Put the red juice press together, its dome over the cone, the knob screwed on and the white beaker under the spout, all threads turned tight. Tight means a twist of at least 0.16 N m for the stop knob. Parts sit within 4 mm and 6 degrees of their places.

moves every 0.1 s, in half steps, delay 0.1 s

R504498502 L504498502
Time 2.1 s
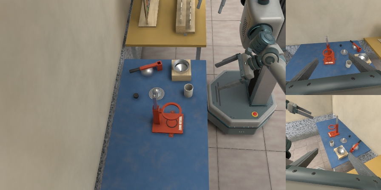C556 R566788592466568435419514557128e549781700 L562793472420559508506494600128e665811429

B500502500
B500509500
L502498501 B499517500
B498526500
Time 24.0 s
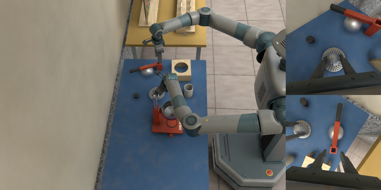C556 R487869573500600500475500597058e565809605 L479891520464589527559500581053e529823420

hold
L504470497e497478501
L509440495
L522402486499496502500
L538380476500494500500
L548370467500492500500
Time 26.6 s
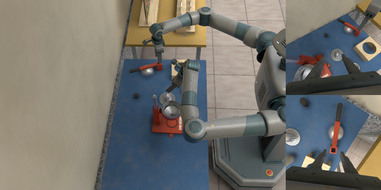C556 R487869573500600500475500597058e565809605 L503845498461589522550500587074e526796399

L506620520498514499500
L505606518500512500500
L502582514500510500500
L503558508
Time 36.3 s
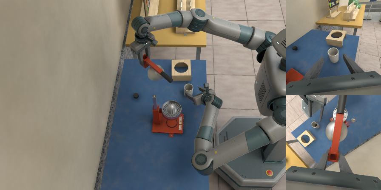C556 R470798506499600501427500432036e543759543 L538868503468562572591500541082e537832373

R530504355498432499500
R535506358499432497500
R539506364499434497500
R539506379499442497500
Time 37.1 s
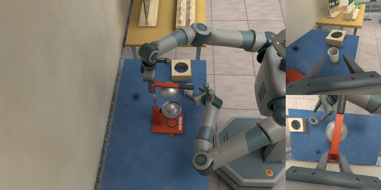C556 R478801466499600500484500401036e542760518 L538869503468562572591500541082e537832373

hold
hold
R505496503501498498500
hold
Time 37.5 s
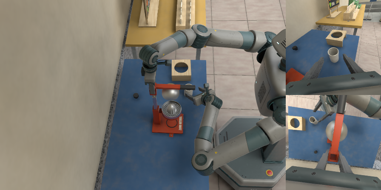C556 R479801463500600500488500401036e542761515 L538869503468562572591500541082e537832373

hold
hold
hold
R507496503 L503498504
R508496506 L502498505
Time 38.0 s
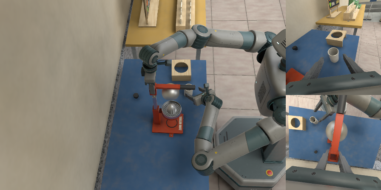C556 R479801463500600500489500401036e542761514 L538869503468562572591500541082e537832373

R510496507 L504500506
hold
hold
hold
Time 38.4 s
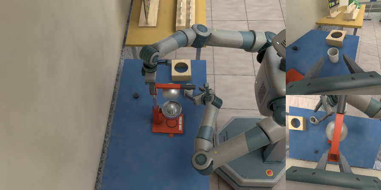C556 R480801464500600500489500401036e542760515 L538869504468562572591500541082e537833374

R505518503
R505536503500500500500
R505548503 L501498503
R504542502 L501498503
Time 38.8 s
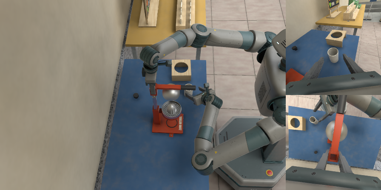C556 R480803464500600500489500401036e541762517 L538869504468562572591500541082e537833374

R506534501
R506528501
R506530501
R504538502
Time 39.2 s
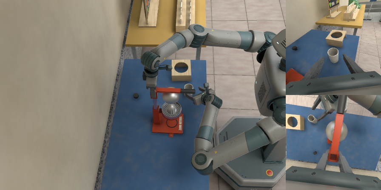C556 R480810464499600500489500401036e540766521 L538869504468562572591500541082e537833374

R504560502
R503580504
R504598502
R505602503
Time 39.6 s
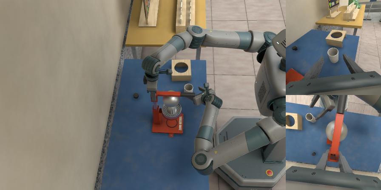C556 R480820463499600500489500401036e538771524 L538869504468562572591500541082e537833374

R506590501
R505572503
R505552503
R504536500
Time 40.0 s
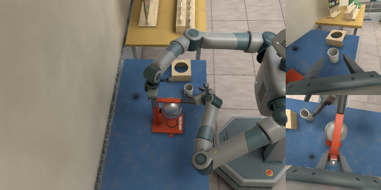C556 R480836464499600500489500401036e536780528 L538869504468562572591500541082e537833374

R504520502
hold
hold
hold
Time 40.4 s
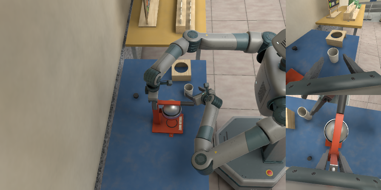C556 R480841464499600500489500401036e535783528 L538869504468562572591500541082e537833374

R504502502500500500524
hold
R504502502
hold
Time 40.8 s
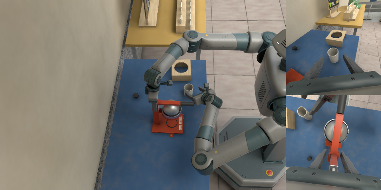C556 R480841464499600500489500401060e535783528 L538869504468562572591500541082e537833374

R504482502500500500496
R504456502
R504420502
R504388500
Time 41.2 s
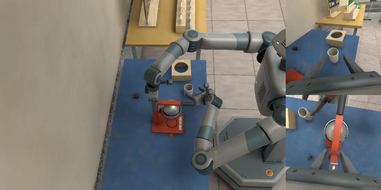C556 R480838464499600500489500401056e535782528 L538869504468562572591500541082e537833374

R504368502
R504358502
R495366520501498503500
R482388549501496507500
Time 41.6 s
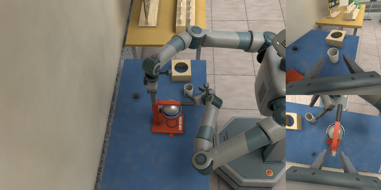C556 R480817464499600500489500401056e538771524 L538869504468562572591500541082e537833374

R463426584501496512500
R448466611501494516500
R443506623500494518500
R440536624500492520500
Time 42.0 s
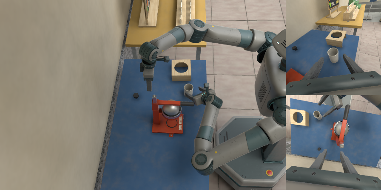C556 R473805476493600501492500400056e540763527 L538869504468562572591500541082e537833374

R443562617501492521500
R449580604501492521500
R457600588501492521500
R464614572500492520500
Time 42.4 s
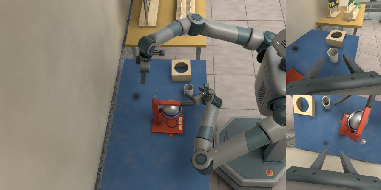C556 R464816495482598500496500400056e540769545 L538869504468562572591500541082e537833374

R470626559500492518500e506570582
R475630548499492517500e505574571
R479632541499492517500
R480634537499494517500
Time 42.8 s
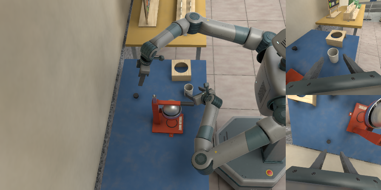C556 R458836505472596499501500400056e540780560 L538869504468562572591500541082e537833374

R481636535500494515500
R481636535500494515500
R482632534500494515500
R483624532500494515500
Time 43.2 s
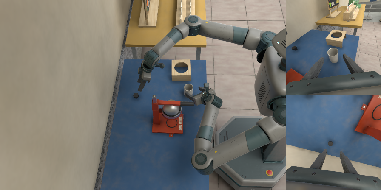C556 R455859510464593498504500400056e542793569 L538869504468562572591500541082e537833374

R487602527500494513500
R490578522499496511500
R494548513500496509500
R497524505
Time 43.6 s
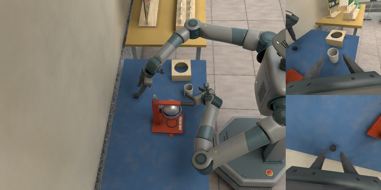C556 R452875515457590497507500400056e543803574 L538869504468562572591500541082e537833374

hold
hold
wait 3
R501498498
R499498497
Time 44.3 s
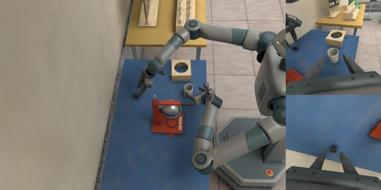C556 R452878515456590496508500400056e544806575 L538869504468562572591500541082e537833374

hold
hold
R501496498
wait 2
R492518498
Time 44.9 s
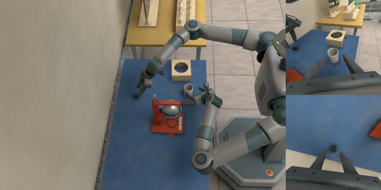C556 R451878515456590496508500400056e544806574 L538869504468562572591500541082e537833374

R483540499499502497500
R475558497
R473562496
R477552498
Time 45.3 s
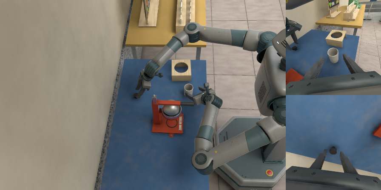C556 R448884515457590496507499400056e543809571 L538869504468562572591500541082e537833374

R483540499
hold
hold
R500502500
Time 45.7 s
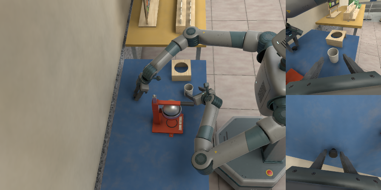C556 R445891515457590496507500400056e541813567 L538869504468562572591500541082e537833374

R503500499500500500475
hold
R503498499
hold
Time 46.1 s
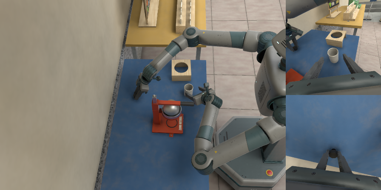C556 R445891514457590496507500400035e541813567 L538869504468562572591500541082e537833374

hold
R502498501499500502494
hold
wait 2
R504470497502498501500
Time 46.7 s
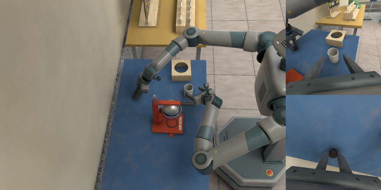C556 R445891515457590496507499400034e542814567 L538869504468562572591500541082e537833374

R505442494
R509404485500494500500
R516382479501492498500
R520368472501488498500
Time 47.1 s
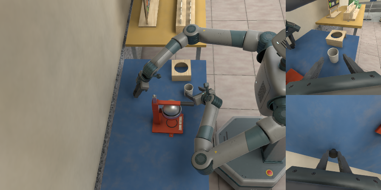C556 R446882513456590496509500400034e541810568 L538869504468562572591500541082e537833374

R523362469500486500500
R523362469500486500500
R523362469500486500500
R524362467500486500500
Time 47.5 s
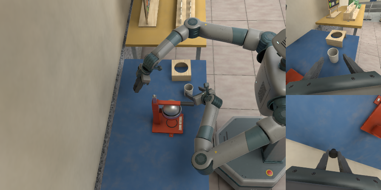C556 R449860509457590493517500401034e542798570 L538869504468562572591500541082e537833374

R524362467500486500500
R525362465500486500500
R525360465501486498500
R527364462501486498500
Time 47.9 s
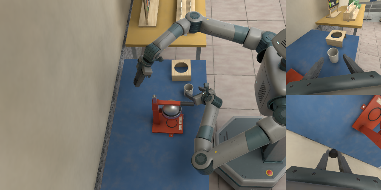C556 R452838503457590489524500403034e542786570 L538869504468562572591500541082e537833374

R532366455500486500500
R540376443500486500500
R548384430500484500500
R557400416500484500500
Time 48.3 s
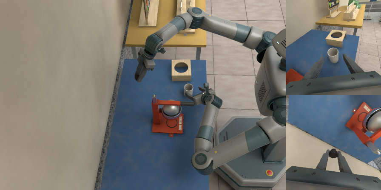C556 R457816496459590486532500405034e543775566 L538869504468562572591500541082e537833374

R564418404498482499500
R571438394498484499500
R574458389500484500500
R571480394500486500500
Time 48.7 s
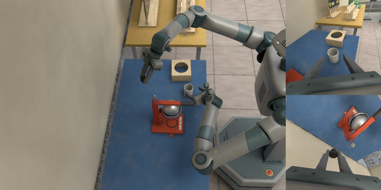C556 R468803480460590482541500409034e543767559 L538869504468562572591500541082e537833374

R564498404500488500500
R551512429500490500500
R536518451
R521516474498496499500
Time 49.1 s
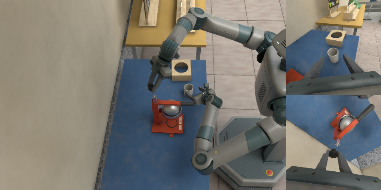C556 R477803465461590480547500411034e542764552 L538869504468562572591500541082e537833374

hold
hold
hold
hold
R502500501
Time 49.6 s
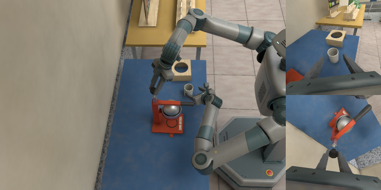C556 R479805463462590479548499412034e542765551 L538869504468562572591500541082e537833374

R502504501
R502510501
R502512501
R504514502
R504514502
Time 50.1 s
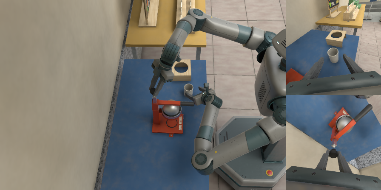C556 R479807463462590479548499412034e542766551 L538869504468562572591500541082e537833374

R504514502
R502514501e499504502
R502512501
R502510501
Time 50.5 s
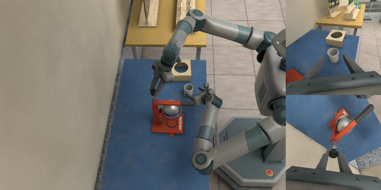C556 R479809463462590479548499412034e541767552 L538869504468562572591500541082e537833374

R503510499
R502512501
hold
hold
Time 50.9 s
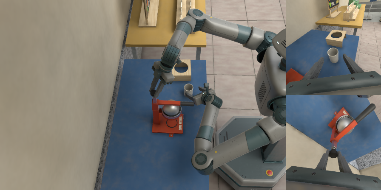C556 R479811463462590479548499412034e541767552 L538869504468562572591500541082e537833374

R502498501
hold
hold
hold
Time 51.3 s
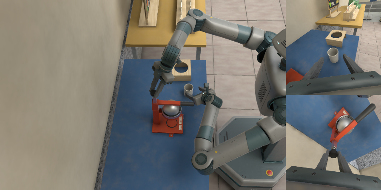C556 R479811463462590479548499412034e541767552 L538869504468562572591500541082e537833374

hold
hold
R504500502
R504502502
R504504502
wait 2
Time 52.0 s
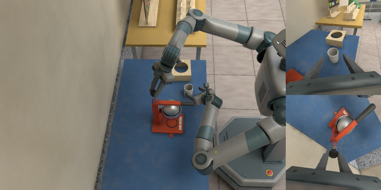C556 R479811463462590479548499412034e541767552 L538869504468562572591500541082e537833374

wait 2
R502504501
R503504504
hold
R505504503
R504504500
hold
R503504499
hold
R501504498
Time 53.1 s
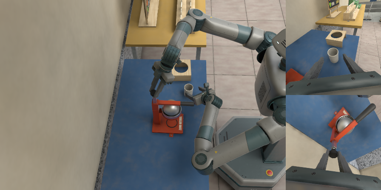C556 R479811463462590479548499412034e541767552 L538869504468562572591500541082e537833374

hold
R498504499
R499504502
hold
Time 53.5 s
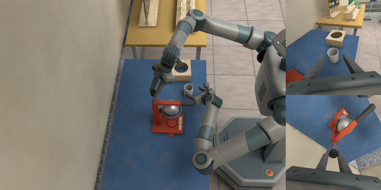C556 R479811463462590479548499412034e541767552 L538869504468562572591500541082e537833374

hold
R500504504
hold
R502504505
R504504506
R505504504
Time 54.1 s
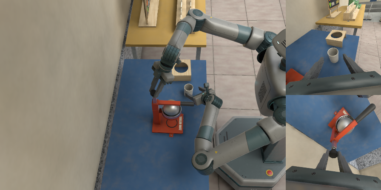C556 R479811463462590478548499412034e541767552 L538869504468562572591500541082e537833374

hold
R507504503
R506502501
R505502498
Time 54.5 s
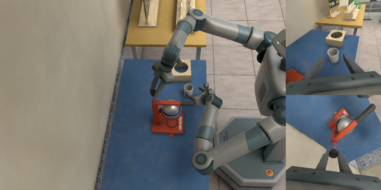C556 R479811463462590479548499412034e541767553 L538869504468562572591500541082e537833374

R502498501
R502500501
R502502501
R502504501
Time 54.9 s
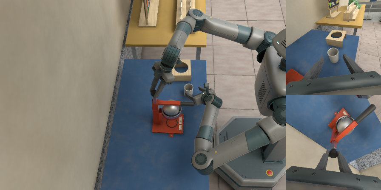C556 R479811463462590479548499412034e541767552 L538869504468562572591500541082e537833374

R502506501
R502506501
R502506501
R502508501
hold
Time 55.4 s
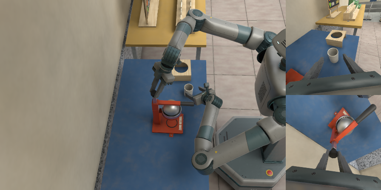C556 R479812463462590479548499412034e541768553 L538869504468562572591500541082e537833374

hold
hold
R502506501
hold
R502498501500500500500
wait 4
R502498501500500500514
hold
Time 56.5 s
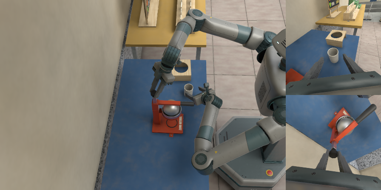C556 R479812463462590479548499412034e541768553 L538869504468562572591500541082e537833374

hold
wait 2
R504498500503500495500
R504500502508500488500
R504500502512500479500
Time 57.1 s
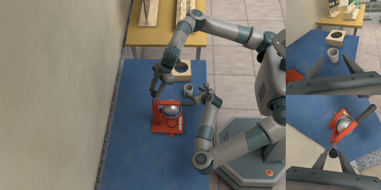C556 R479812463462590479548499412048e541768552 L538869504468562572591500541082e537833374

R504502500515500472500
R504500500519500465500
R504500500521500464500
R506498501521500464500
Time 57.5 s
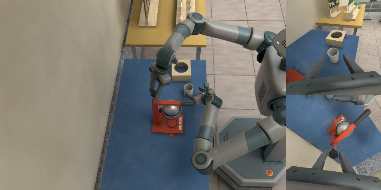C556 R479813463476596486548499412048e540766543 L538869504468562572591500541082e537833374

R508498502520500467500
R508498502514500474500
R505498503511500481500
hold
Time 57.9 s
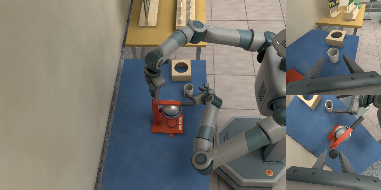C556 R480813463495600497548500412048e539765527 L538869504468562572591500541082e537833374

hold
R505498503501500498500
R504498502500500500483
R504498502
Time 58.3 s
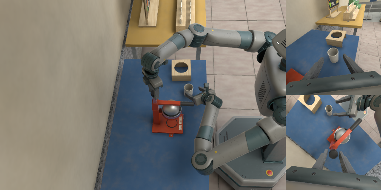C556 R480813464500600500548500412048e540766522 L538869504468562572591500541082e537833374

R504498502500500500494
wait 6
R505500503
hold
hold
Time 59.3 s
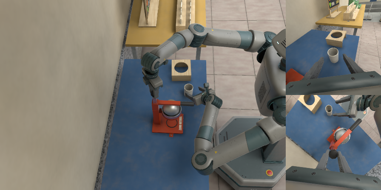C556 R480813464500600500548500412034e540766522 L538869504468562572591500541082e537833374

hold
R505500503500544500500
R505500503500588500500
R505500503500622500500
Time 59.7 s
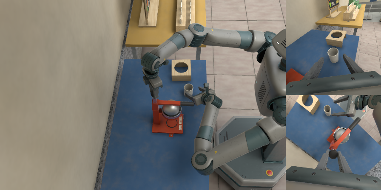C556 R480813464500600500538500407034e540765522 L538869504468562572591500541082e537833374

R505500503500634500500
R505500504500638500500
R505500504500640500500
R505500504498642499500
